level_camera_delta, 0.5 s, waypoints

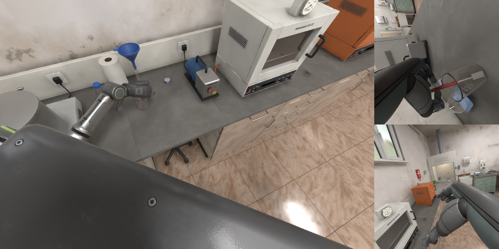R 602 149 299, -5 61 79, 92 -29 28, 114, tips 18 -13 147, 25 124 148, 5 125 149, -15 125 145, -33 123 122. L -258 656 659, -17 57 80, -97 -22 -5, 12, tips 21 -35 128, 21 -77 130, 8 -52 86, -12 -48 76, -26 -47 68. Camera 752, 0 85 53, 100 0 0

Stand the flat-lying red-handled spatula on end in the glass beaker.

R500500500 L504490485500500500509t499508501i499493499m500499502r500500502l501501504
